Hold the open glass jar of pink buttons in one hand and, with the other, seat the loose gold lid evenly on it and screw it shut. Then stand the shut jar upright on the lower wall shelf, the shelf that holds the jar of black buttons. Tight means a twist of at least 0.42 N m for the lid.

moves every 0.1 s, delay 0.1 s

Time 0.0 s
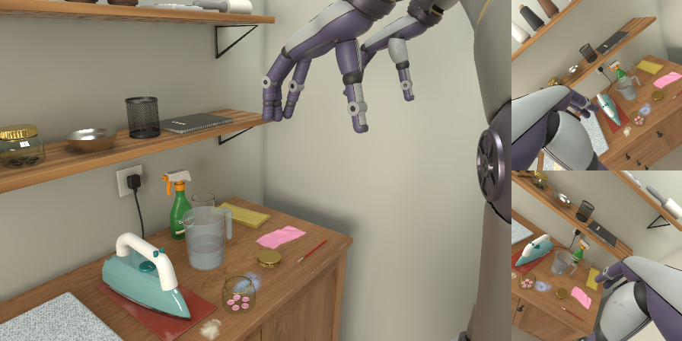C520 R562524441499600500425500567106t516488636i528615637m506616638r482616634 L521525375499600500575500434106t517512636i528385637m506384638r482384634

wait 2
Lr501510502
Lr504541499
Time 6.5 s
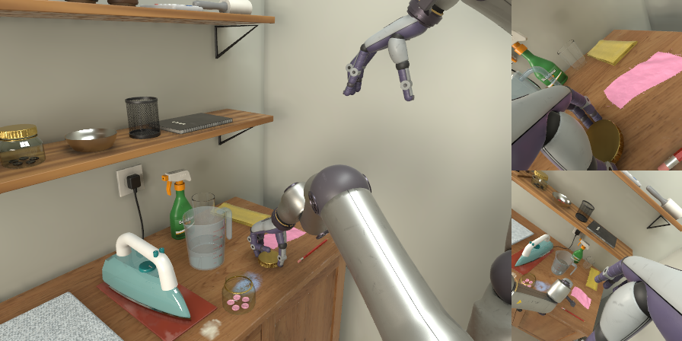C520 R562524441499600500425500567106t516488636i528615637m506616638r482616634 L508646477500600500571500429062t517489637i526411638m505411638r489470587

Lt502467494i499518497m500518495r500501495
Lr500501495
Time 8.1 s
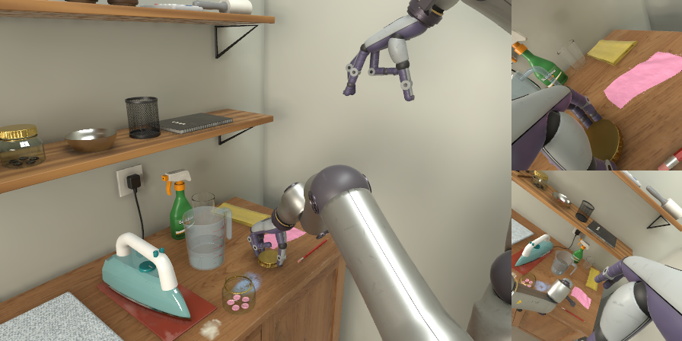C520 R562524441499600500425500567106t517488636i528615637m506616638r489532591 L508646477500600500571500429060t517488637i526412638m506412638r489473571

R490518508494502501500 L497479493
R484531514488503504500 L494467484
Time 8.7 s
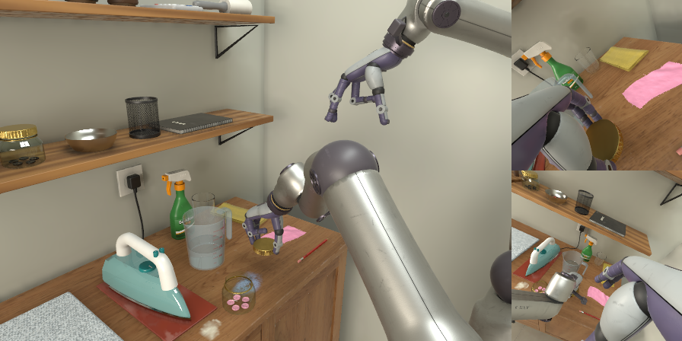C520 R552541447489596476430509570106t517488636i528615637m506616638r489531588 L504628465500600501571501429060t517488637i526412638m505412638r489473571

R483535512481512516500 L481468448
R484533509482513516500 L480472446
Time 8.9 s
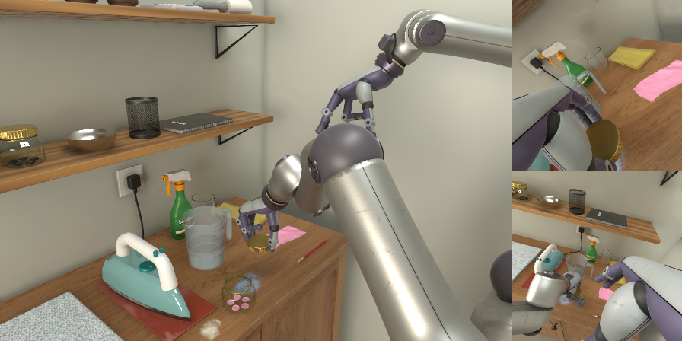C520 R548548450477590463433513573106t517488636i528615637m506616638r489531588 L500620455500600501571501429060t517488637i526412638m506412638r489473571

R485532508482514515500 L480473445499499500500
R486531506483514514500 L480476445499497500500
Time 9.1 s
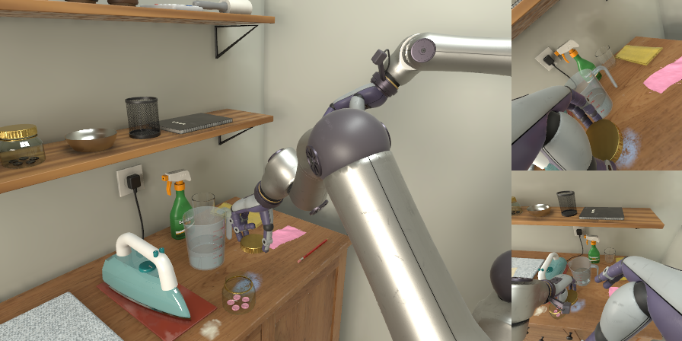C520 R544555451463581454439516577106t517488636i528615637m505616638r489531588 L496614444500600501570501429060t517488637i526412638m506412638r489473571

R486532504483515515500 L479477444499496500500
R485531502484516514500 L479480444499496499500
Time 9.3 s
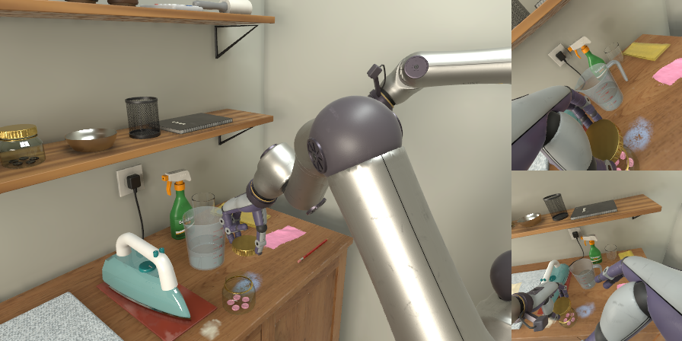C520 R540562453450569448445521581106t517488636i528615637m505616638r489531588 L492608432499600501572501430060t517488637i526412638m505412638r489473571

R484532501484518513500 L479481443499495499500
R483532498485519512500 L480482444499495500500
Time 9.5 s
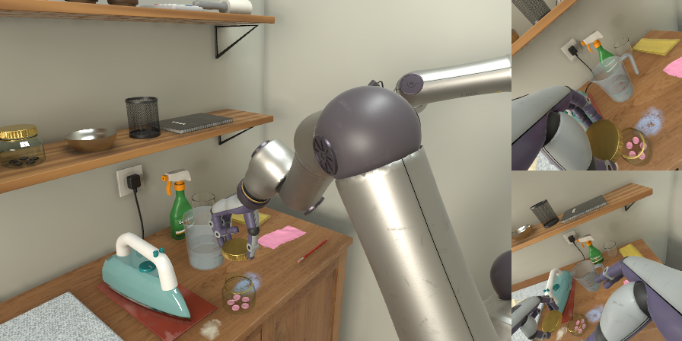C520 R536568453438557446452526584106t517488636i528615637m505616638r489531588 L488604419500600501574500433060t517488637i526412638m506412638r489473571

R482533495485519511500 L479482444499495500500
R482530493488517509500 L481485450499495500500
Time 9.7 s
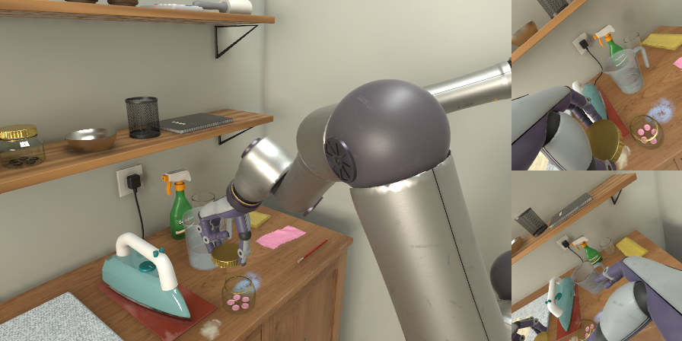C520 R532574453426544450461532586106t517488636i528615637m505616638r489531588 L484600407500600501576500435060t517488637i526412638m506412638r489473571

R484528493491516506500 L485488459499496500500
R484529490492516505500 L486489462499497500500
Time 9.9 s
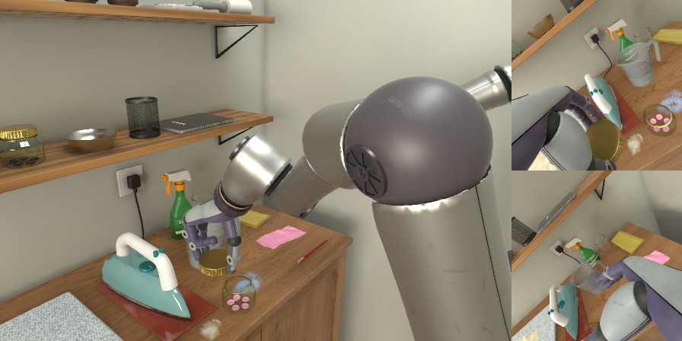C520 R527580451417534456469538587106t517488636i528615637m506616638r489531588 L479596396500600501579500438060t517488637i526412638m506412638r489473571

R477533480495519504500 L486490462499498500500
R471537470498522502500 L487491465500498500500
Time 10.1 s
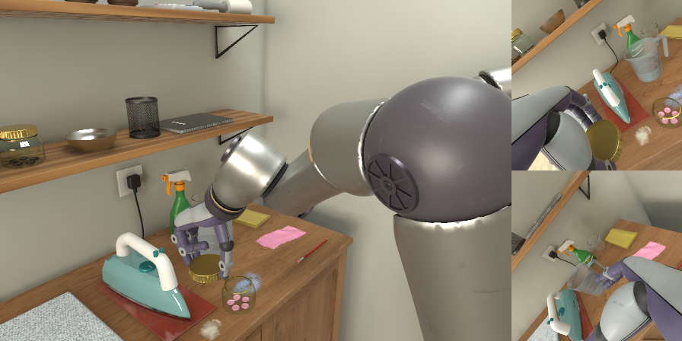C520 R523586450411528464478542588106t517488636i528615637m506616638r489531588 L477594388500600500580500440060t517488637i526412638m506412638r489473571

R470539465504523499500 L490493474500498500500
R472539463510522497500 L494495483
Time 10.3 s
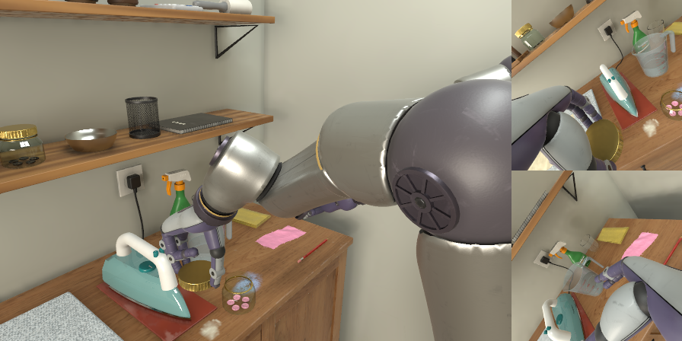C520 R517594444406526479492544589106t517488636i528615637m505616638r489531588 L474592380500600501581500441060t517488637i526412638m505412638r489473571

R475539466514520495500 L497497492
R479540469517519495500 L499499498
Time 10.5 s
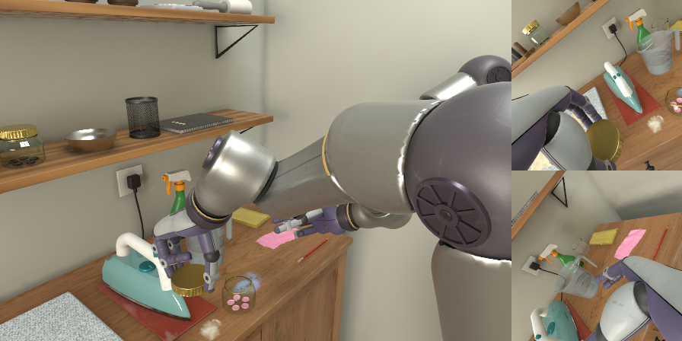C520 R511602437404529496508538592106t517488636i528615637m505616638r489531588 L473591376500600500581500442060t517488637i526412638m505412638r489473571

R483544473519519495500
R487546476518517495500
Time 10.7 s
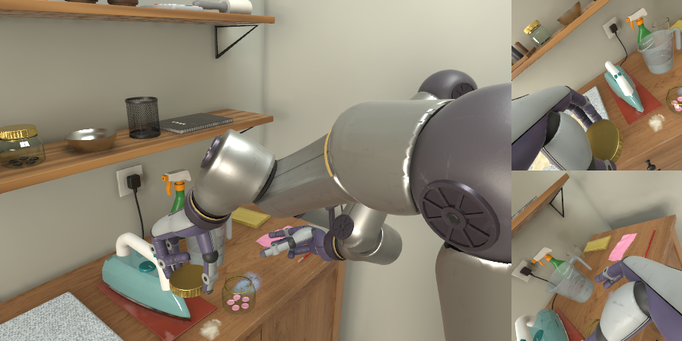C520 R507611430407533514523525594106t517488636i528615637m505616638r489531588 L472590375500600500581500442060t517488637i526412638m505412638r489473571

R492544482514512495500
R497538488509507495500
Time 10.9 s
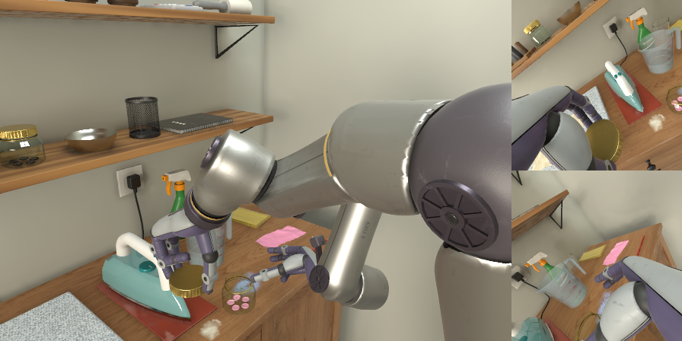C520 R504621426411533531536511592106t517488636i528615637m505616638r489531588 L472590375500600500581500442060t517488637i526412638m505412638r489473571

R500528494504503496500
R501518497502501497500
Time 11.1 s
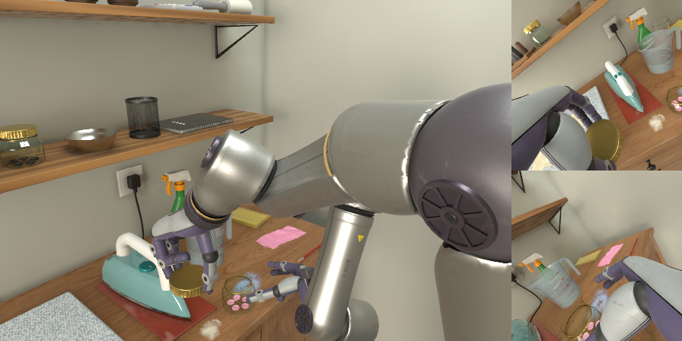C520 R503630423414534539542503591106t517488636i528615637m505616638r489531588 L472590375500600500581500442060t517488637i526412638m505412638r489473571

R500509499
hold
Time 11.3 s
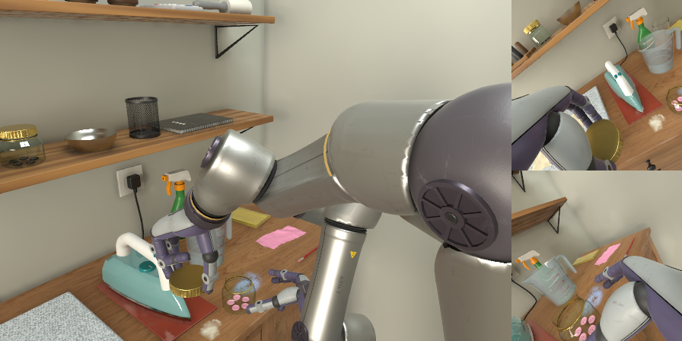C520 R504634423416535540543500590106t517488636i528615637m505616638r489531588 L472590375500600500581500442060t517488637i526412638m505412638r489473571

hold
hold
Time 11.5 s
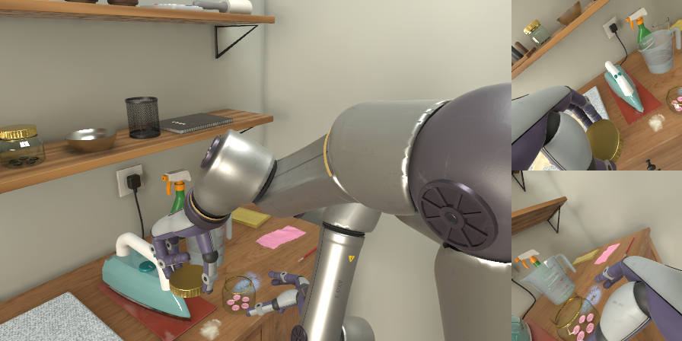C520 R504635422416535540543500590106t517488636i528615637m505616638r489531588 L472590375500600500581500442060t517488637i526412638m506412638r489473571

R497502503t500505501i500495501m500495500
R492504506
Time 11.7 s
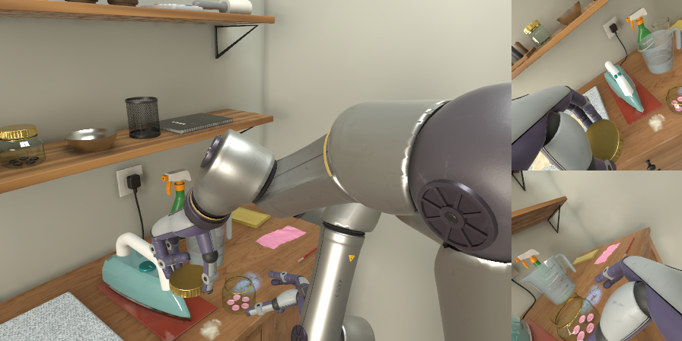C520 R503635423416535540543500590106t517488636i528615637m505616638r489531588 L472590375500600500581500442060t517488637i526412638m506412638r489473571

R487507510t500505501i499495500m500495500
R483509511t500504500i500496500m500495500
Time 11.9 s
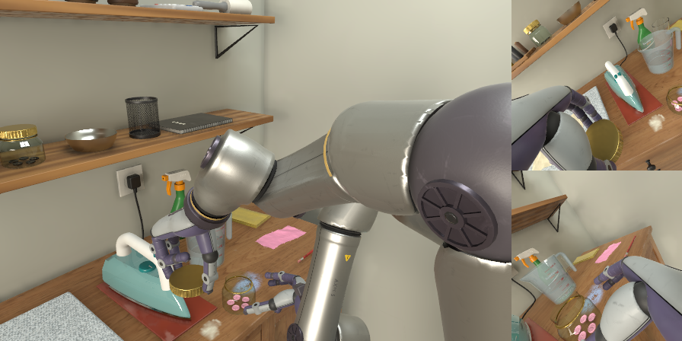C520 R501636424416535540543500590102t517492637i528610638m506611638r489531588 L472590375500600500581500442060t517488637i526412638m506412638r489473571

R482511512t500505501i500499500m500498500r500500499
R482511511t500512501i500496501m500495500r500499496
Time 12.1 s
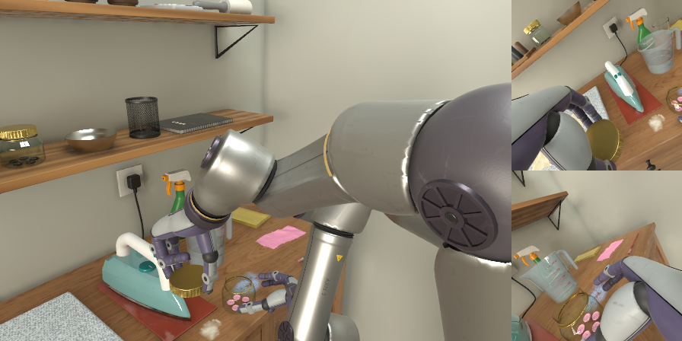C520 R497638427416535540543500590096t517495637i528608638m506609638r489531588 L472590375500600500581500442060t517488637i526412638m505412638r489473571

R484509509t500502500i500499500m500499500r500500499
R488507506t500505500i500496500m500496500r500500498
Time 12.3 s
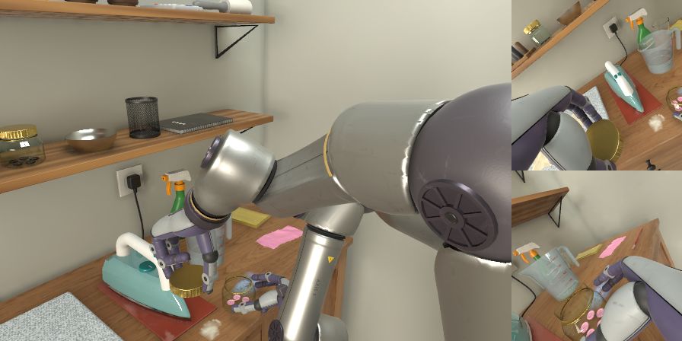C520 R494641429416535540543500590088t517501638i528606639m505607638r489530586 L472590375500600500581500442060t517488637i526412638m506412638r489473571

R491505505t500494499i500501499m500501500r500501502
R494502503m500501500
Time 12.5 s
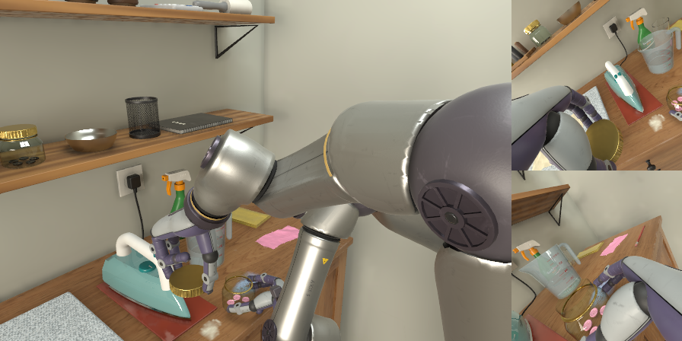C520 R491642430416535540543500590087t517502638i527605638m506605638r489530586 L472590375500600500581500442060t517488637i526412638m506412638r489473571

R497501501
Rr500500501
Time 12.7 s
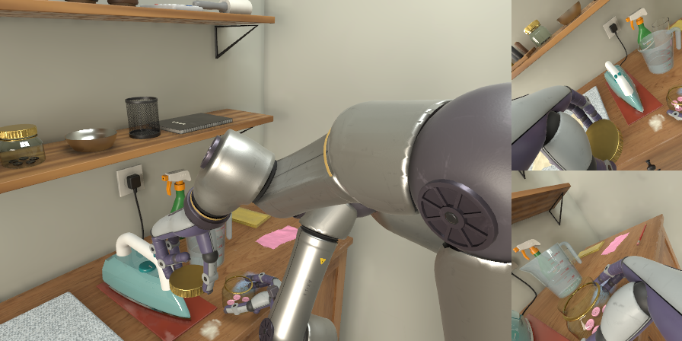C520 R490642431416535540543500590093t517497637i528606638m505607638r489531588 L472590375500600500581500442060t517488637i526412638m506412638r489473571

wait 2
Rt500505500i499494500m500495500
hold
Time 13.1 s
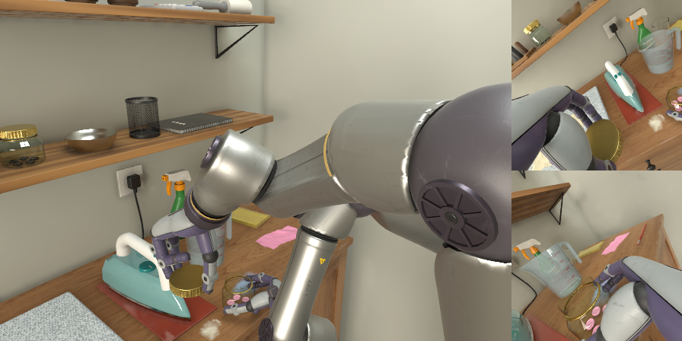C520 R490642431416535540543500590094t517496637i528606638m505607638r489531588 L472590375500600500581500442060t517488637i526412638m506412638r489473571

Rt500505500i499494500m500495500
Rt500505500i499494500m500495500
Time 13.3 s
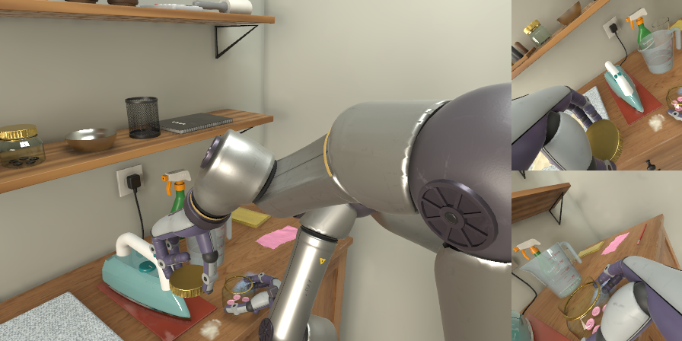C520 R490642431416535540543500590085t517501637i527601638m505603638r489531588 L472590375500600500581500442060t517488637i526412638m505412638r489473571

Rt500505500i499494500m500495500
Rt500505500i499494500m500495500
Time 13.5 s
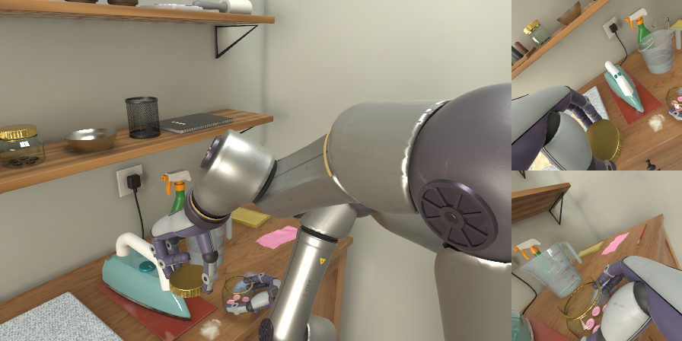C520 R490642431416535540543500590078t517504637i527598638m505600638r489531588 L472590375500600500581500442060t517488637i526412638m505412638r489473571

Rt500501500i499494500m500495500
Rt500499500i500499500m500495500
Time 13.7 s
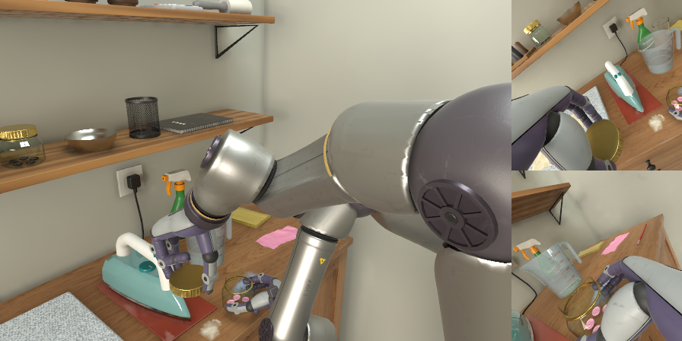C520 R490642431416535540543500590075t517505637i527596638m505597638r489531588 L472590375500600500581500442060t517488637i526412638m506412638r489473571

Rm500495500
Rt500508500i500496500m500498499r500500499
Rt501522500i499490500m500493499r500499495
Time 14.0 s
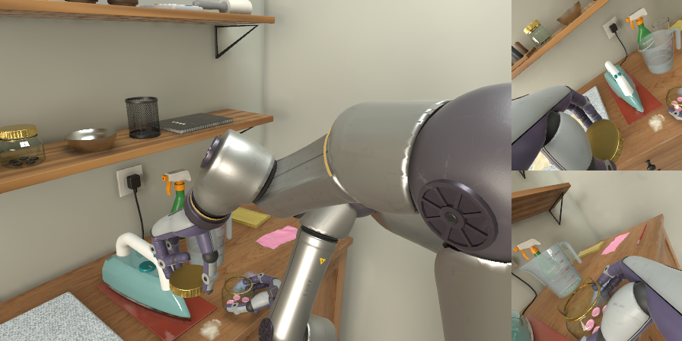C520 R490642431416535540543500590075t517503637i526595638m505594638r489531588 L472590375500600500581500442060t517488637i526412638m506412638r489473571

Rt501533497i499484499m500487497
Rt502534496i499483499m500484497r500499495
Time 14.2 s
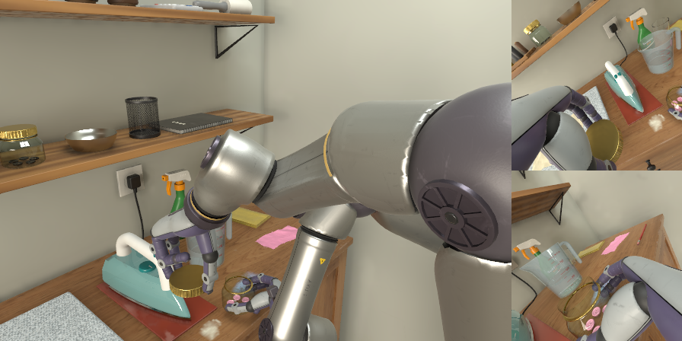C520 R490642431416535540543500590072t517506637i526594638m505594638r489530585 L472590375500600500581500442060t517488637i526412638m505412638r489473571

Rt502534496i499482499m500483497r500499495
Rr500499495
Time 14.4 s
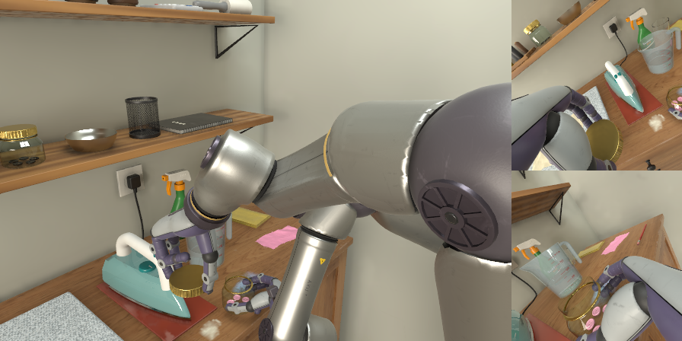C520 R490642431416535540543500590071t517507637i526594638m506594638r489530582 L472590375500600500581500442060t517488637i526412638m505412638r489473571

Rr500499495
Rr500499495
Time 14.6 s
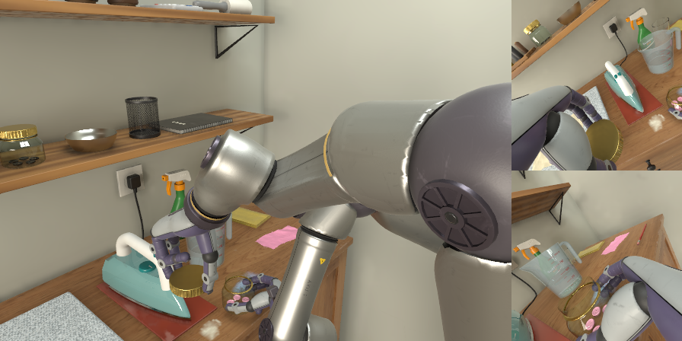C520 R490642431416535540543500590071t517506637i526594638m506594638r489529579 L472590375500600500581500442060t517488637i526412638m505412638r489473571

R500497500r500499495 L499501498500497500500
R500492499r500500495 L497501495500493500500
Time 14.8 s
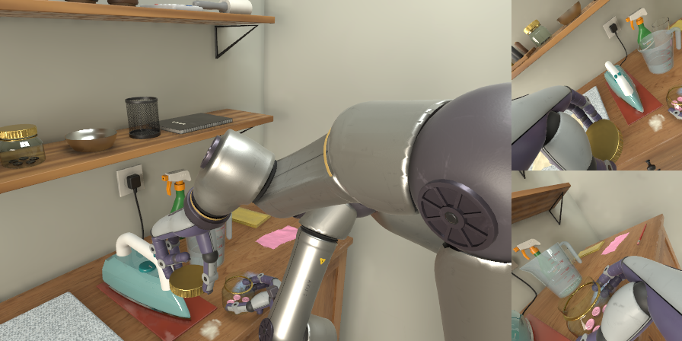C520 R490642431416535540543500590071t517506637i526594638m505594638r489528576 L472590375500600500582500442060t517488637i526412638m506412638r489473571

R499485495500499500500r500500495 L495502492500485500500t500467494i499517498r500499499
R498478489500498500500 L495503490499476500500
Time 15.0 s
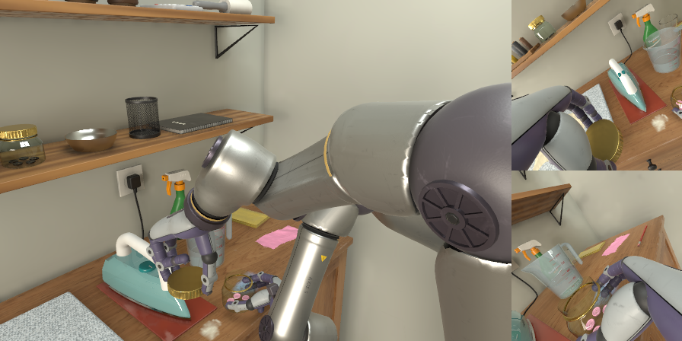C520 R490640430416536540543500590071t517506637i526594638m505594638r489528573 L471591374500600500586500449060t517488637i526412638m505412638r489473571

R498477483500496499500 L499504493499470500500
R497479478500493500500 L504505499500466500500
